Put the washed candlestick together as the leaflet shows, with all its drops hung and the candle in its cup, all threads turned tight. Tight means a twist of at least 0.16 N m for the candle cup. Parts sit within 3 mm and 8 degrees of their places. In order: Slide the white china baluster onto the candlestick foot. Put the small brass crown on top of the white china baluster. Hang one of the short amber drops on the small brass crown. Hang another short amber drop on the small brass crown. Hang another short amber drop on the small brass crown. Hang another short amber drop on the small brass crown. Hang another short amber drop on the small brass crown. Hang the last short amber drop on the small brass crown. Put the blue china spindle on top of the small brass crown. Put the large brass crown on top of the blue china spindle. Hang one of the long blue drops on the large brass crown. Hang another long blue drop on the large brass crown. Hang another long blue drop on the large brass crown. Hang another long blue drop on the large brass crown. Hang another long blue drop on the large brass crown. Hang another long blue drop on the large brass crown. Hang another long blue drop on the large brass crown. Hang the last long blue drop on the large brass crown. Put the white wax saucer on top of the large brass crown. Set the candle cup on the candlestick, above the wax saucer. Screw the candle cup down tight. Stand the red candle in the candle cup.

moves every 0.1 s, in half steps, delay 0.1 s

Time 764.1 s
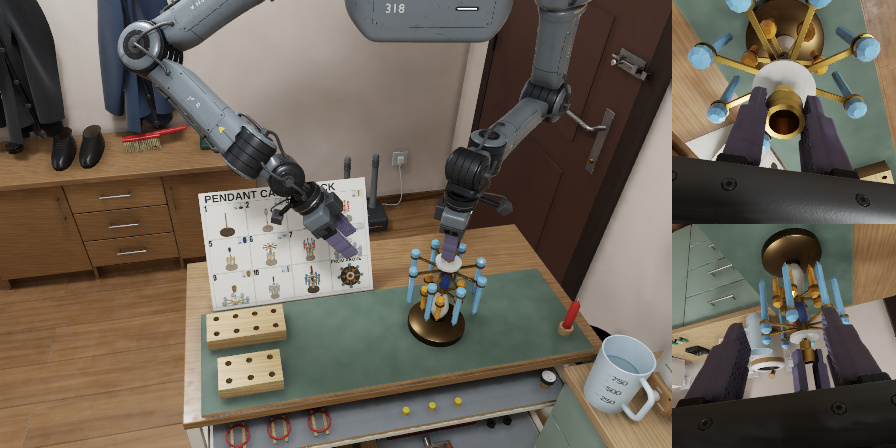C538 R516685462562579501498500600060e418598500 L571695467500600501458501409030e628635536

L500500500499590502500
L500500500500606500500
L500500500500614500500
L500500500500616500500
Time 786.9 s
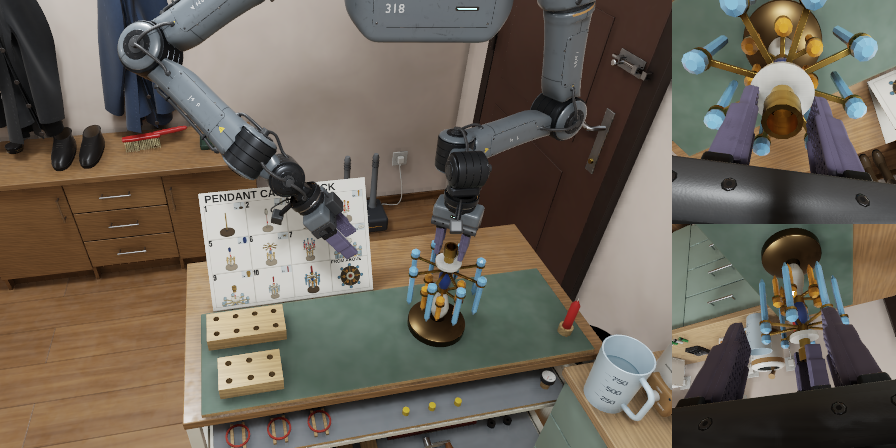C538 R516685462562579501498500600060e418598500 L570696467499600499407500536041e631637520

L500500500500460500500
L500500500500486500500
hold
hold
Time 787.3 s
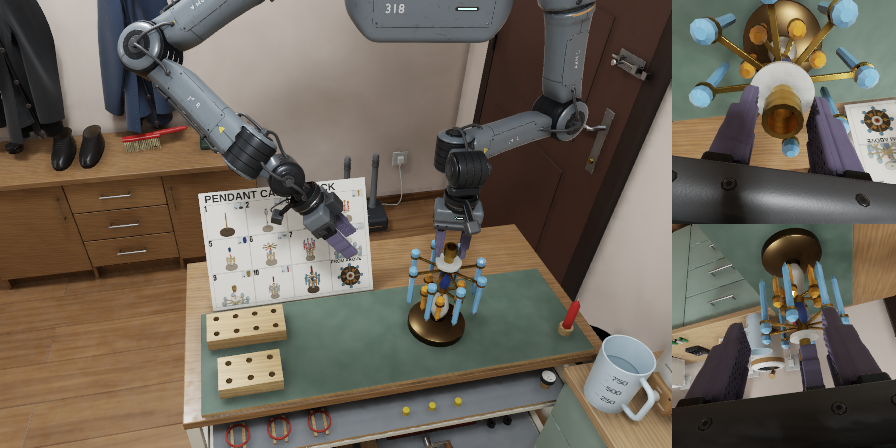C538 R516685462562579501498500600060e418598500 L571696467500600499401500511040e631637518

hold
L498500499500502500497
hold
L498500499500500500500
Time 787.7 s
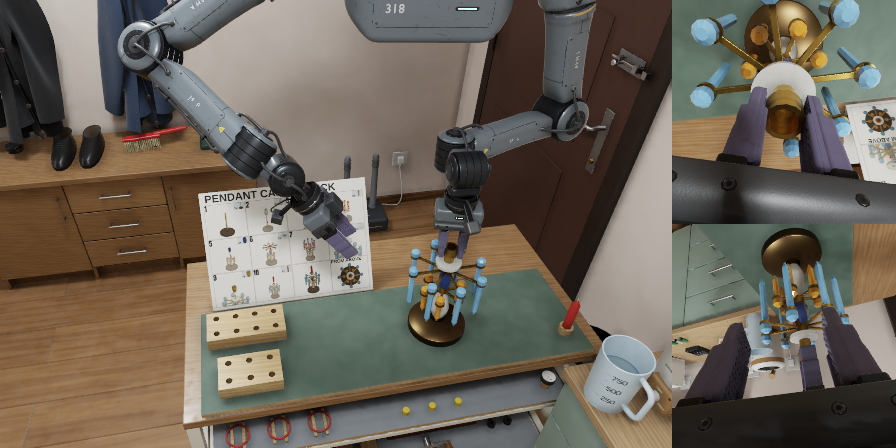C538 R516685462562579501498500600060e418598500 L571696467500600499401500511029e631637518

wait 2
L497500500500530500500
L497500500500562500500
L497500500501586498500
L497500500501604498500
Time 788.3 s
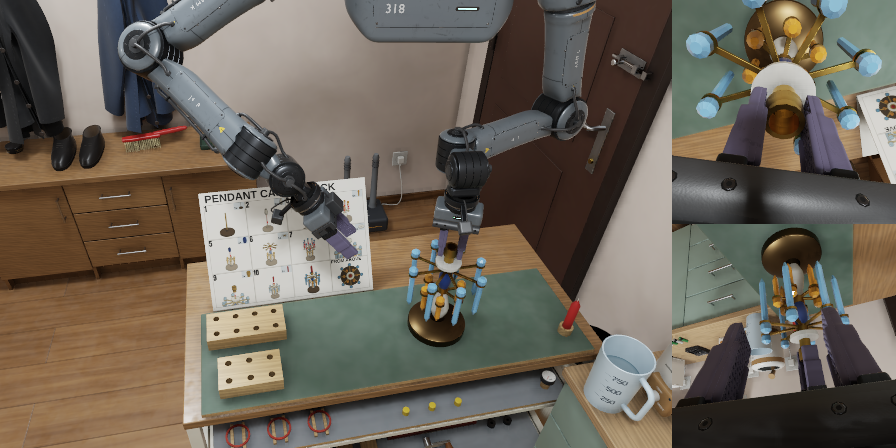C538 R516685462562579501498500600060e418598500 L571696467500600499406500533029e631637520

L497500500502612501500
L497500500502614501500
L497500500500614500500
L497500500499614502500
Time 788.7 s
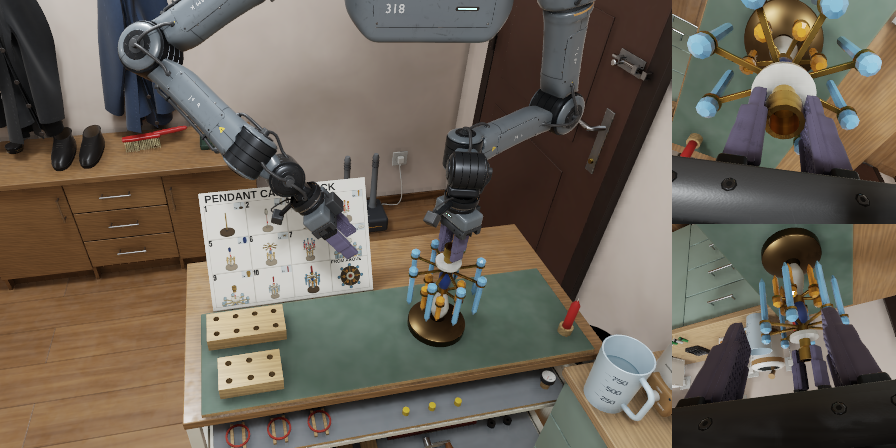C538 R516685462562579501498500600060e418598500 L571696467500600500461500592029e632637526

L497500500500614503500
L497500500502614501500
L497500500500612500500
L497500500500612500500
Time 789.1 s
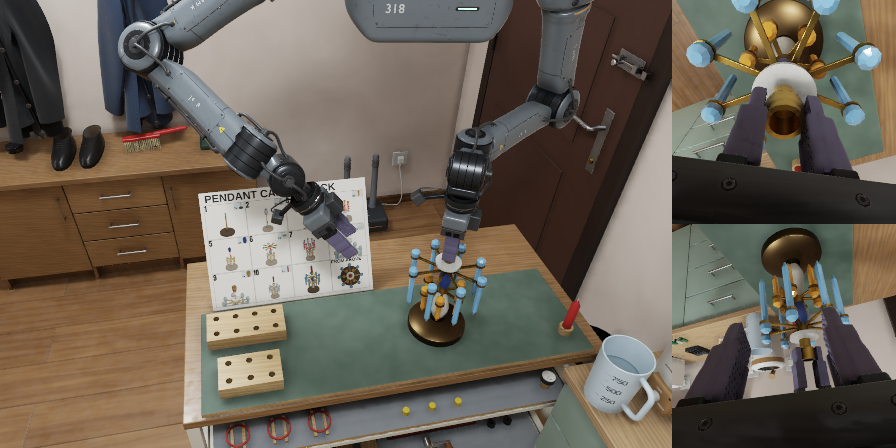C538 R516685462562579501498500600060e418598500 L571696467500600500545500589029e631636531

L497500500500614500500
L497500500502614501500
L497500500502612501500
L497500500500612500500
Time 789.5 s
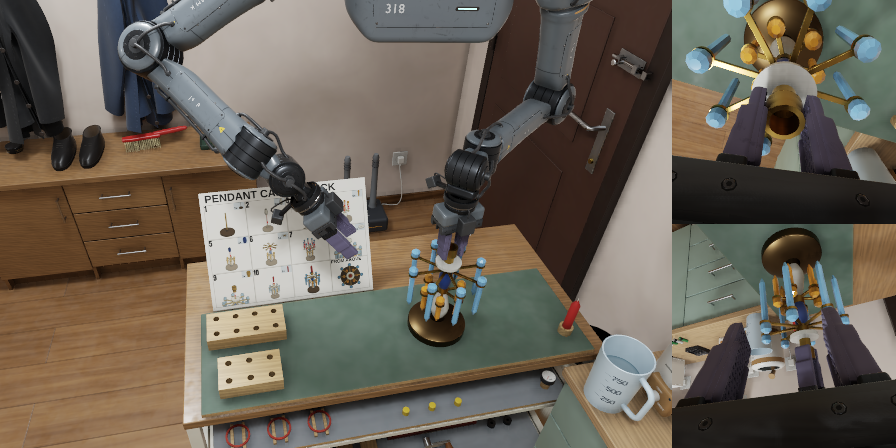C538 R516685462562579501498500600060e418598500 L571696467500600500597500523029e630635535

L497500500500614500500
L497500500500614500500
L497500500500614500500
L497500500500612500500
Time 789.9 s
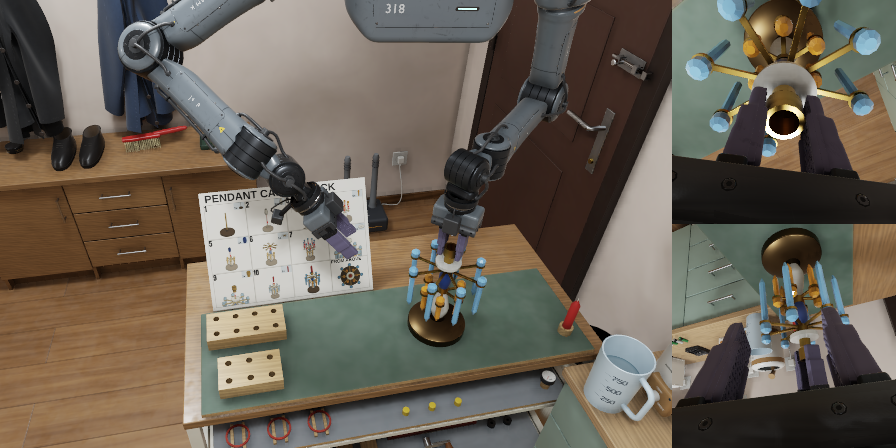C538 R516685462562579501498500600060e418598500 L571696467500600500574500432029e626636538

L497500500500612500500
L497500500500614500500
L497500500500614500500
L497500500500612500500
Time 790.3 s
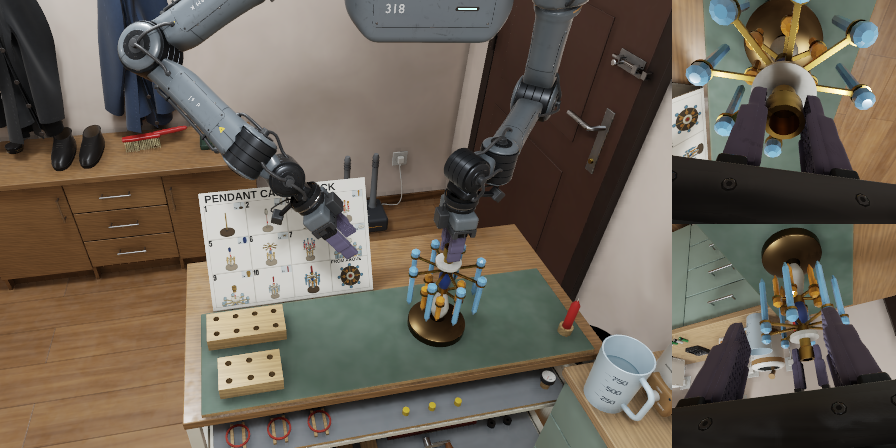C538 R516685462562579501498500600060e418598500 L571696467500600500507500400029e623636538

L497500500500614500500e463504492
L497500500500614500500
L497500500500612500500
L497500500500612500500
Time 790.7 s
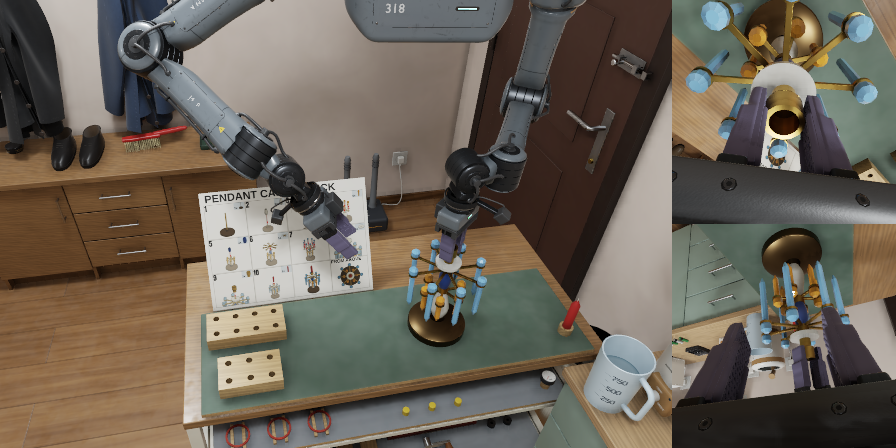C538 R516685462562579501498500600060e418598500 L571696467500600500428500431029e616637537

L497500500500614500500e484502495
L497500500500614500500e498500499
L497500500500614500500e500500500
L497500500500612500500e498500499
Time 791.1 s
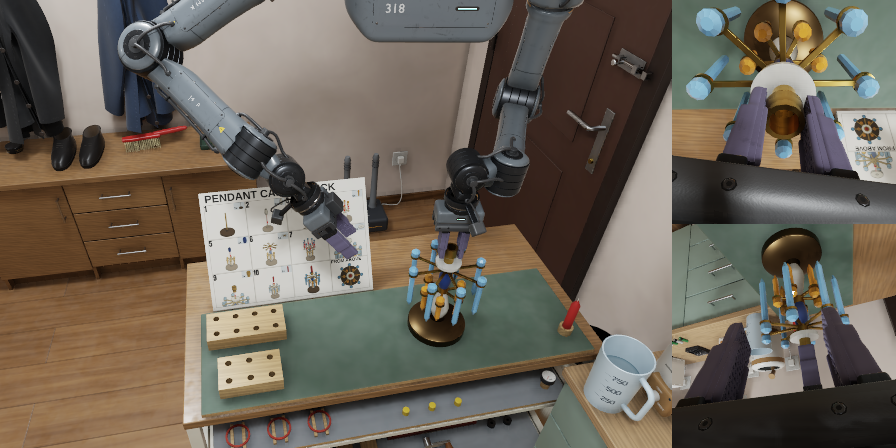C538 R516685462562579501498500600060e418598500 L571696467500600500401500510029e612637536

L497500500500612500500e496500499
L497500500500610500500e494500498
L497500500500594500500e492500497
L497500500500572500512
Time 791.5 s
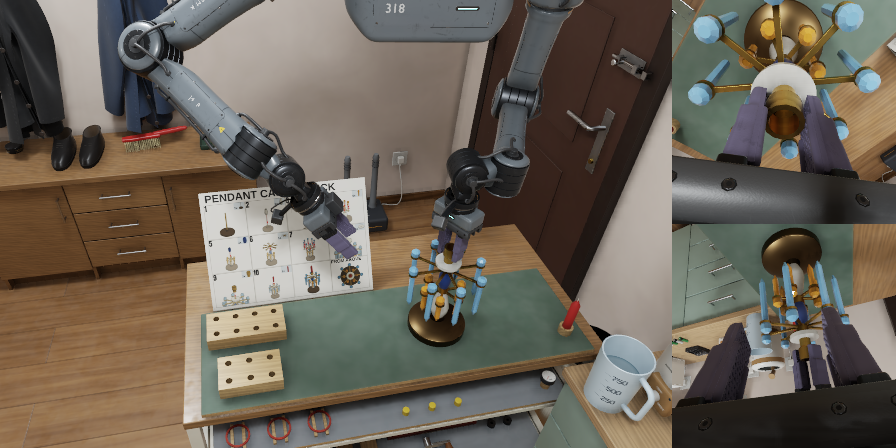C538 R516685462562579501498500600060e418598500 L571696467500600500442500582029e611637536

L497500500500540500500
hold
hold
hold
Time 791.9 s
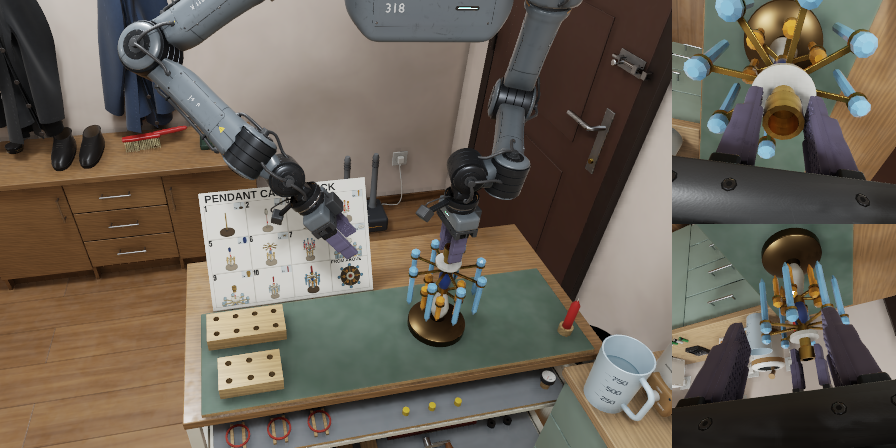C538 R516685462562579501498500600060e418598500 L571696467500600500474500597041e609637535

hold
L500500500500500500500
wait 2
L501500498500472500500
L501500498500440500500
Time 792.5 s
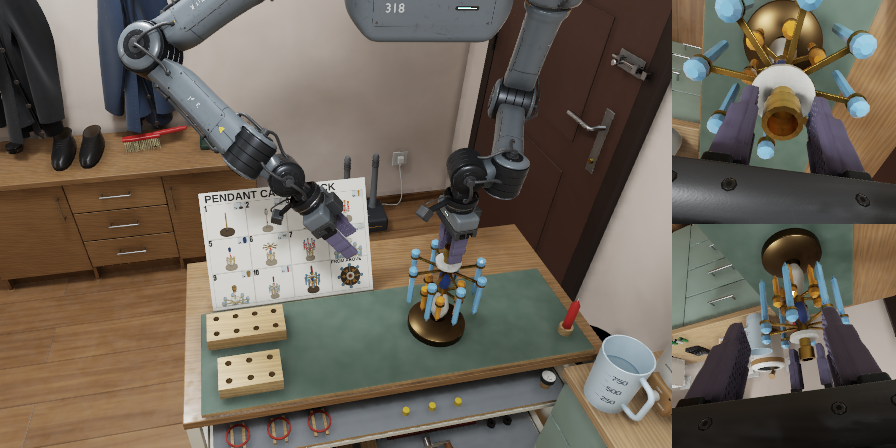C538 R516685462562579501498500600060e418598500 L570696467500600500471500596041e609637535

L503500500500416500500
L503500500500400500500
L500500500500392500500
L500500500500390500500
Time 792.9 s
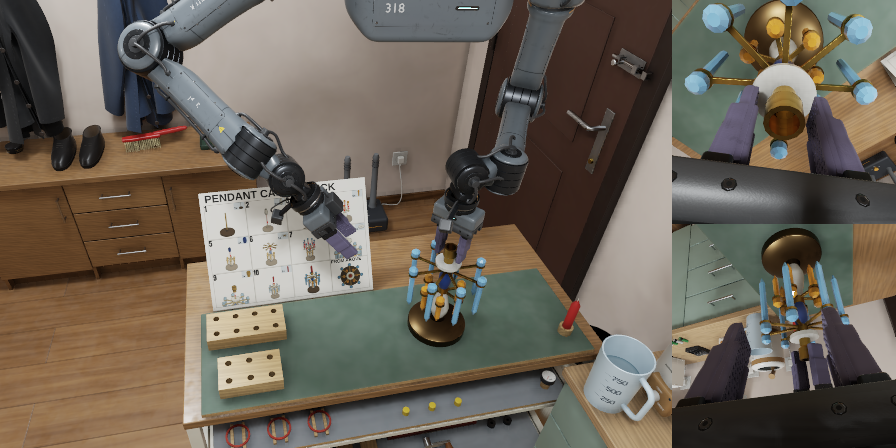C538 R516685462562579501498500600060e418598500 L571696467500600500417500556041e614637537

L500500500500392500500
L500500500500392500500
L500500500500392500500
L500500500500392500500
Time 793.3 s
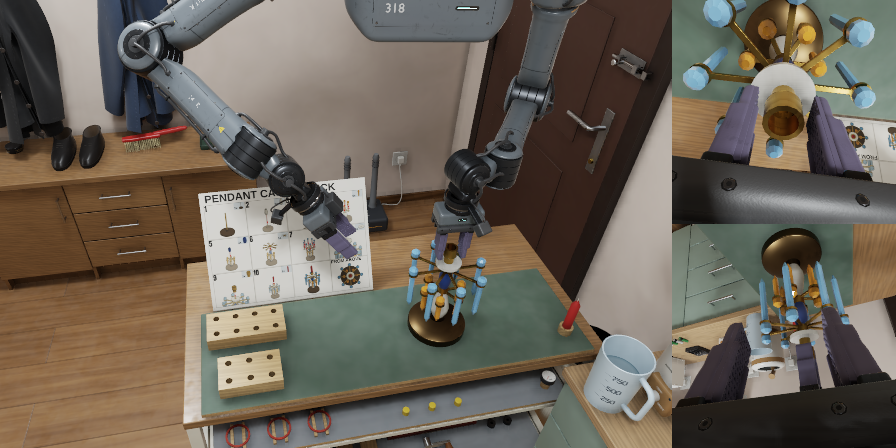C538 R516685462562579501498500600060e418598500 L571696467500600501403500476041e620636538

L500500500498392499500
L500500500498390499500
L501500498500390500500
L500500500500392500500
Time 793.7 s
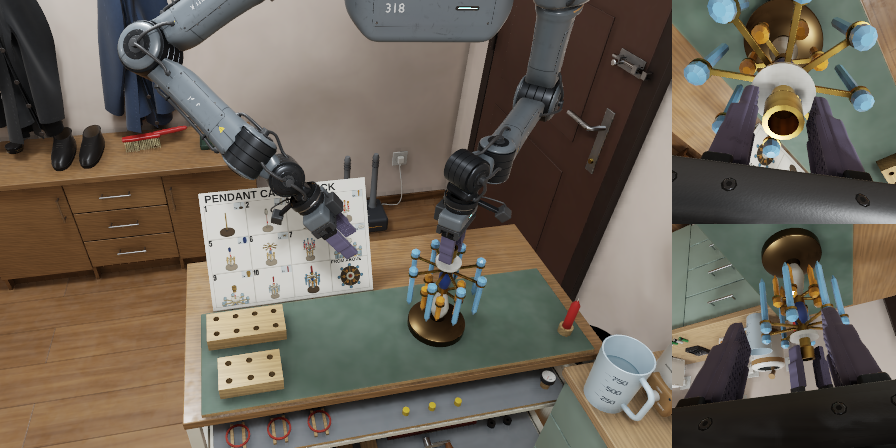C538 R516685462562579501498500600060e418598500 L571696467500600500453500411041e625635538

L500500500500392500500
L500500500500390500500
L500500500500390500500
L500500500500392500500
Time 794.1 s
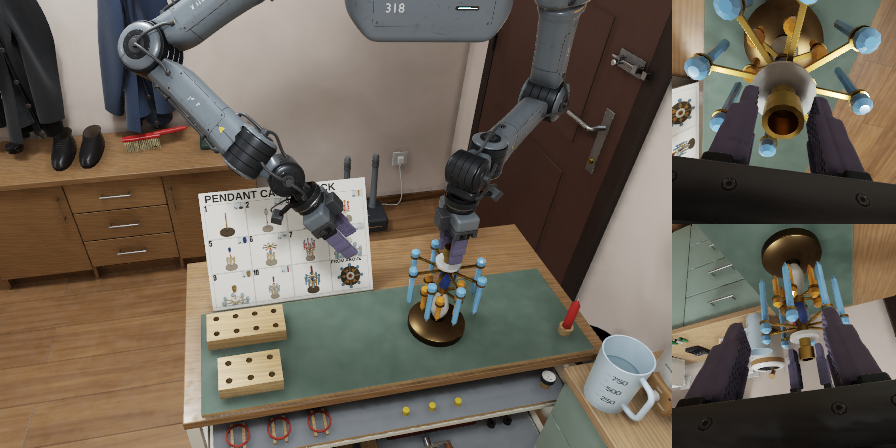C538 R516685462562579501498500600060e418598500 L571696467500600500535500406041e628635537

L500500500500392500500
L500500500500392500500
L500500500500392500500e509504474
L500500500500392500500
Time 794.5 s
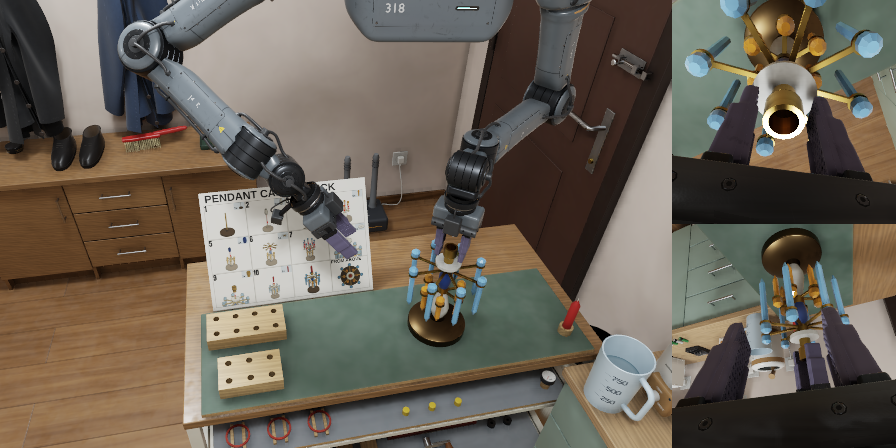C538 R516685462562579501498500600060e418598500 L571696467500600500593500463041e630635534

L500500500500392500500
L500500500500390500500
L500500500500390500500
L500500500501394498500
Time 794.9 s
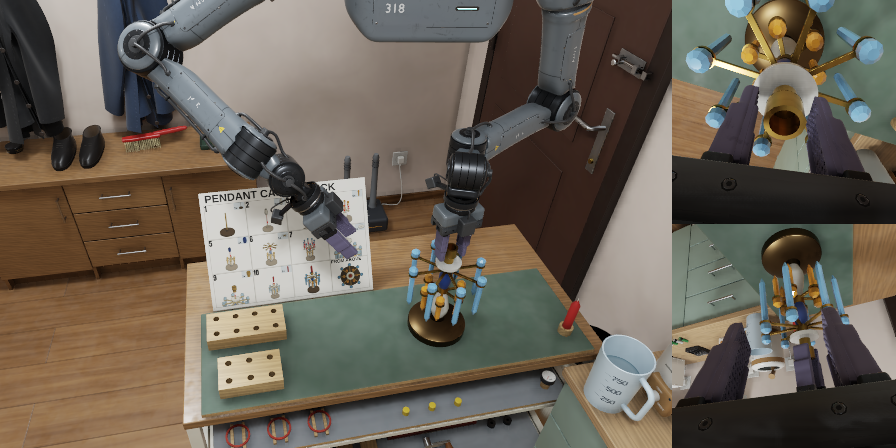C538 R516685462562579501498500600060e418598500 L571696467500600500590500544041e631636529

L500500500501410498500
L500500500500432500485
L500500500500462500500
L500500500500488500500
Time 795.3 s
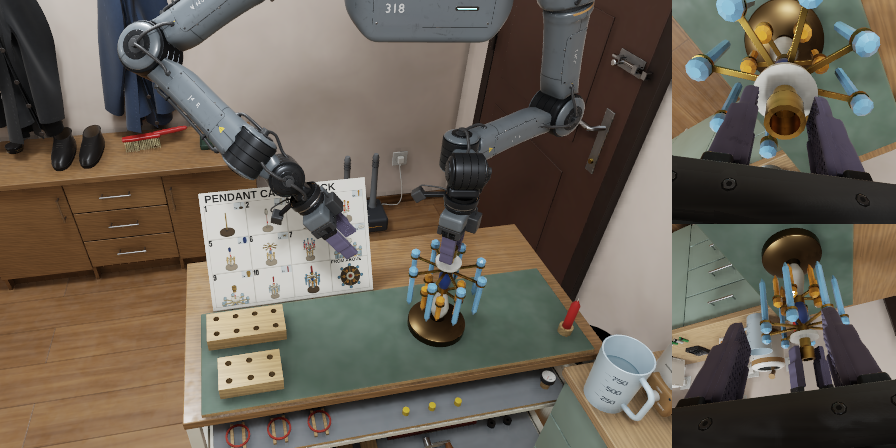C538 R516685462562579501498500600060e418598500 L571696467500600500548500588041e631637523

hold
hold
hold
hold
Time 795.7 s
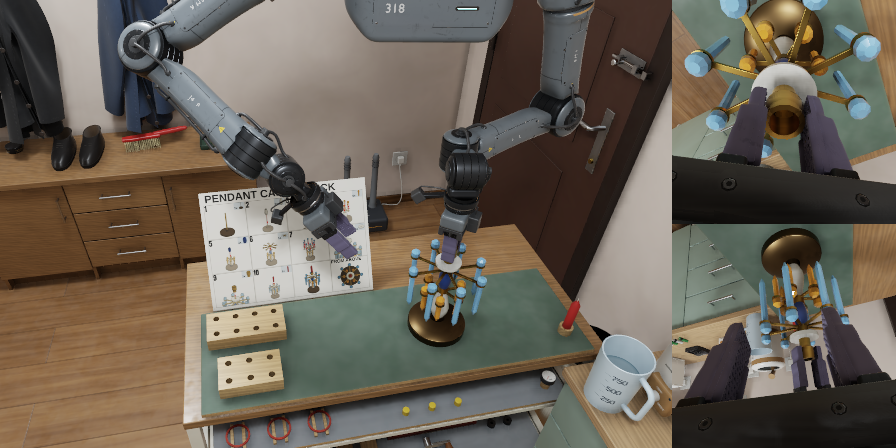C538 R516685462562579501498500600060e418598500 L571696467500600500546500589029e631637523

hold
L498500499500500500495
L498500499500504500500
L498500499500528500500
L498500499500554500500
L498500499502578501500
L497500500502594501500
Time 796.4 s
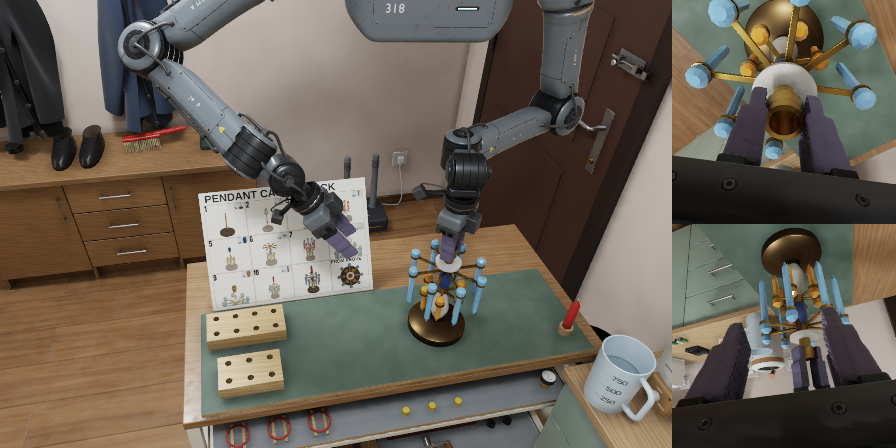C538 R516685462562579501498500600060e418598500 L571696467500600500563500577029e631637525

L497500500500600500500
L497500500500602500500
L498500499500602500500
L498500499500602500500
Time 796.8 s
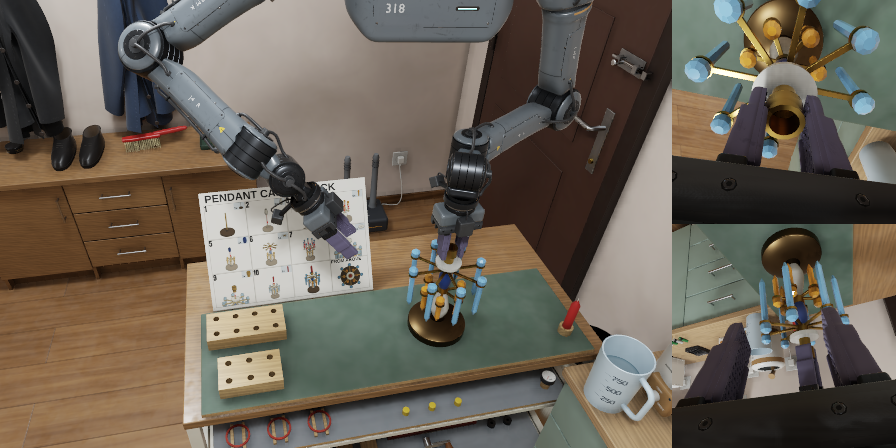C538 R516685462562579501498500600060e418598500 L571696467500600500599500514029e631636530

L498500499502602501500
L498500499500602500500
L500500500500602500500
L500500500500598500500
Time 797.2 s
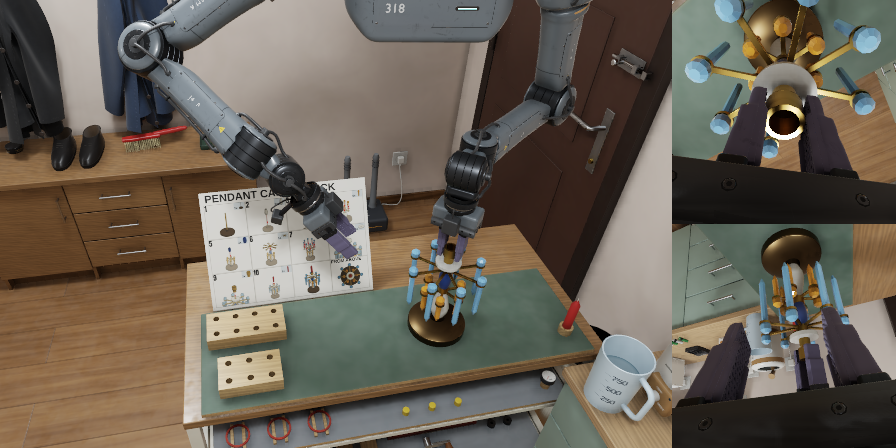C538 R516685462562579501498500600060e418598500 L571696467500600500573500432029e630635535

L500500500500584500500
L500500500500564500500
L500500500500536500500
hold
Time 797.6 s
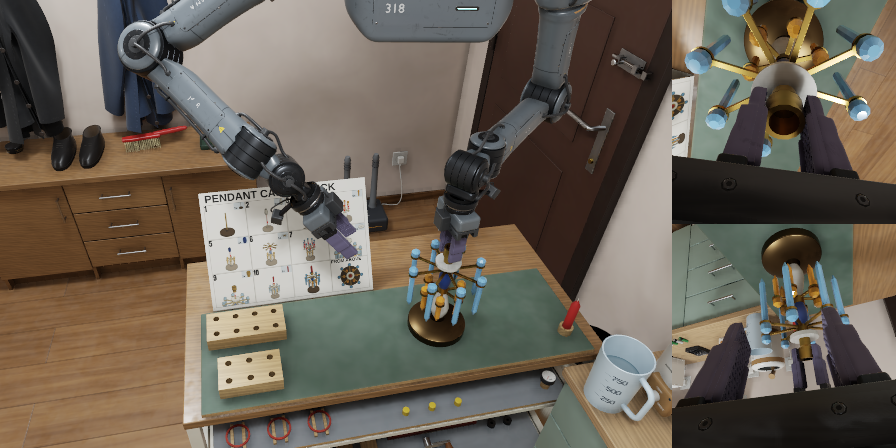C538 R516685462562579501498500600060e418598500 L571696467500600500525500403029e629635536

hold
L500500500500516500500
L500500500502534501500
L500500500502548501500
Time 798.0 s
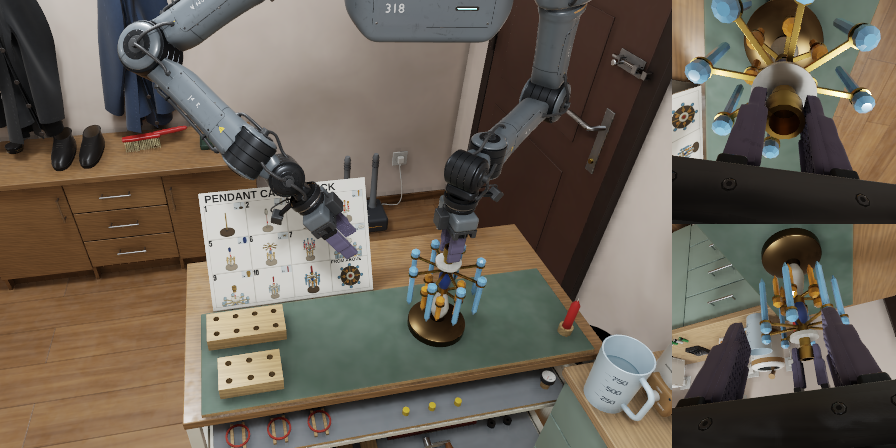C538 R516685462562579501498500600060e418598500 L571696467500600500518500402029e628635537

L500500500500560500500
L500500500500564500500
L500500500500564500500
L500500500500566500500
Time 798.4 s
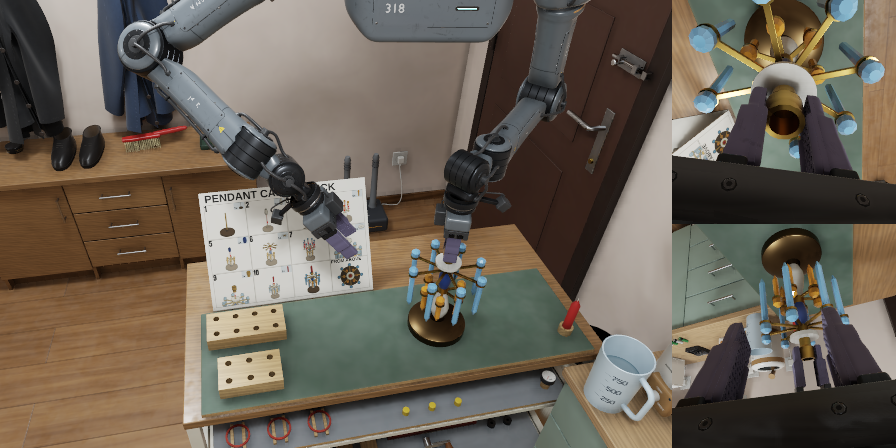C538 R516685462562579501498500600060e418598500 L571696467500600500475500403029e627635538

L498500499500566500500
L498500499500566500500
L498500499500564500500
L500500500500498500500
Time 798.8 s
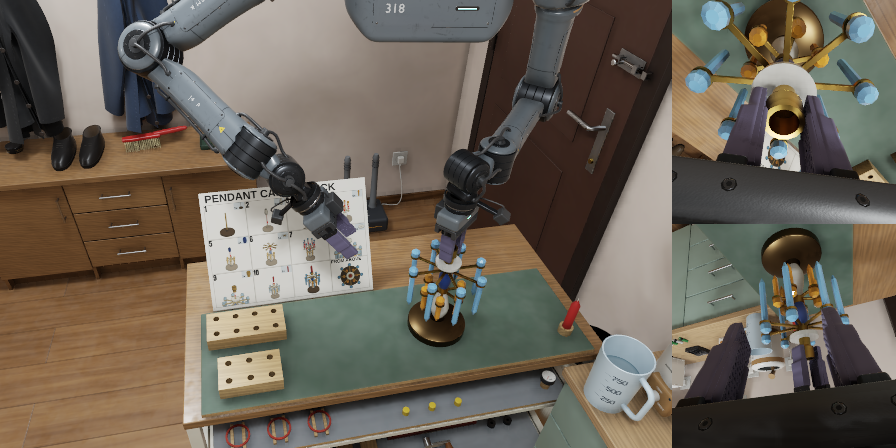C538 R516685462562579501498500600060e418598500 L571696467500600500431500427029e624636538

L500500500500470500500
hold
hold
hold
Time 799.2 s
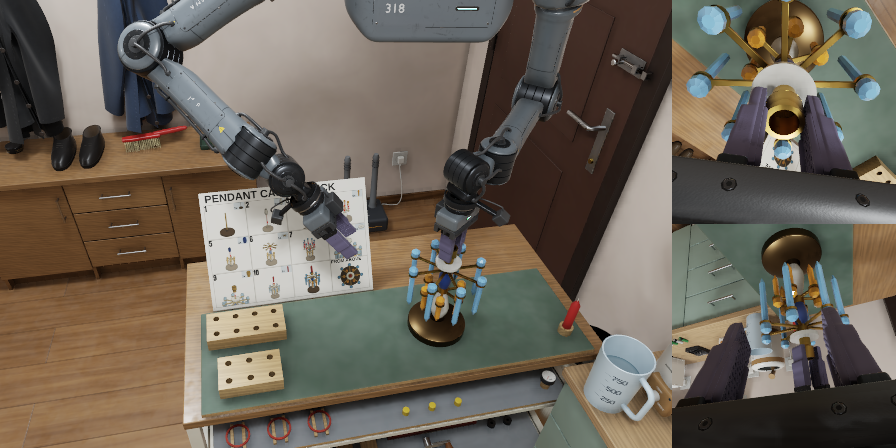C538 R516685462562579501498500600060e418598500 L571696467500600500432500427029e624636538

L498500499500512500500
L498500499500528500500
L498500499500542500500
L498500499500550500500
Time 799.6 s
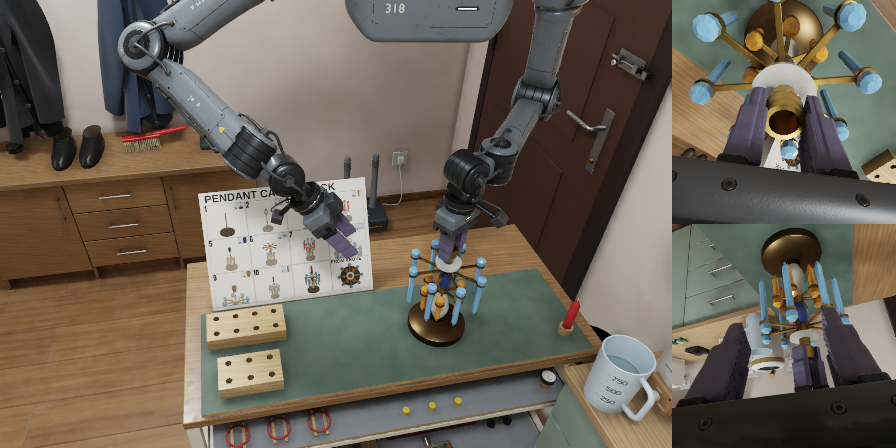C538 R516685462562579501498500600060e418598500 L571696467500600500423500437029e624636538

L498500499500546500500
L498500499500536500500
L500500497500520500500
L498500499500508500500
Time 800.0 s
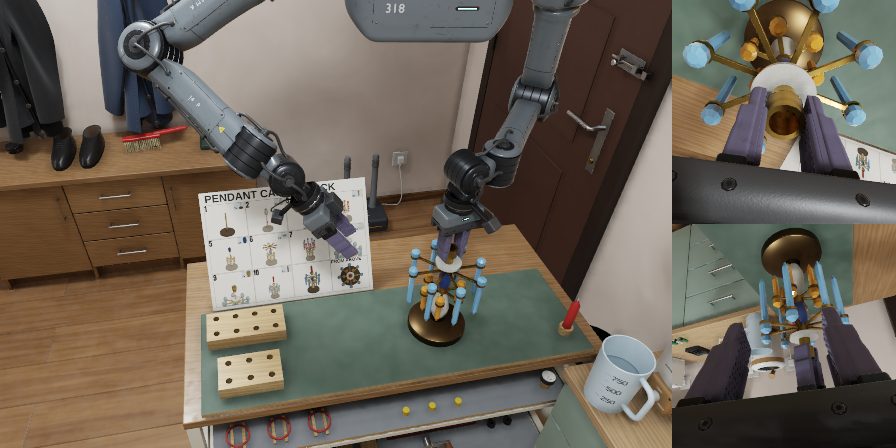C538 R516685462562579501498500600060e418598500 L571696467500600500408500462030e622636538

hold
hold
L498500499500502500520
hold
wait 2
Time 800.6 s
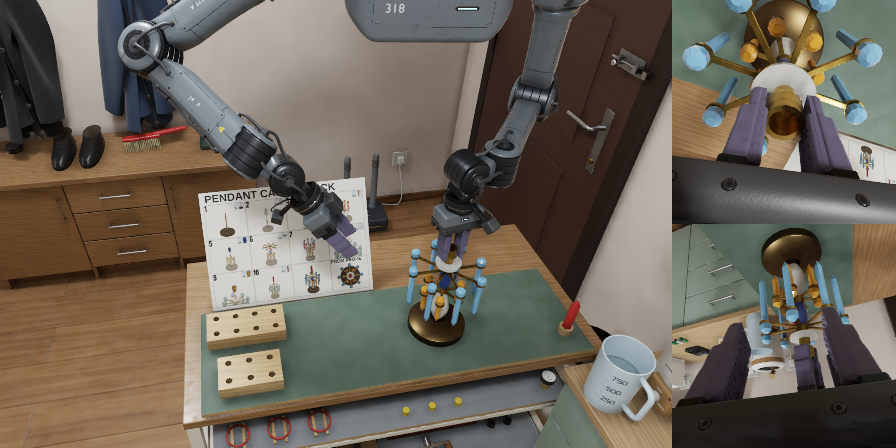C538 R516685462562579501498500600060e418598500 L571696467500600500407500463030e622636538

L500500500
hold
hold
hold
L500480500
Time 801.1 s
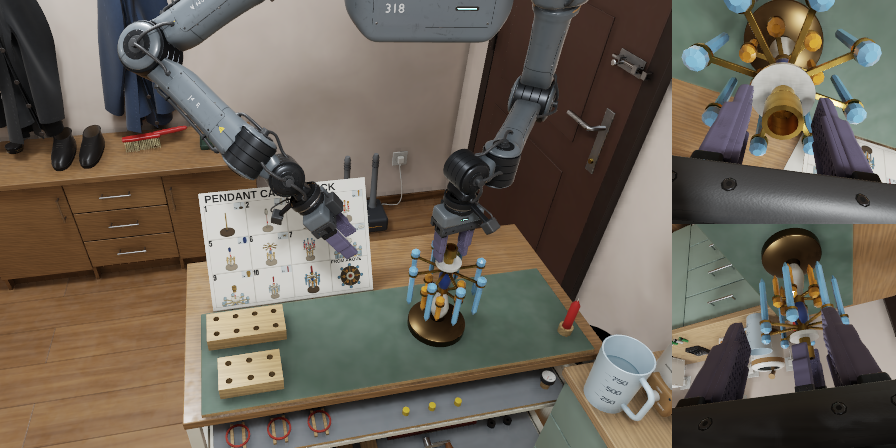C538 R516685462562579501498500600060e418598500 L571696467500600500407500464049e622636538

L500460500500500500493
L502448501
L509444502497502500500
L533462503490512503500
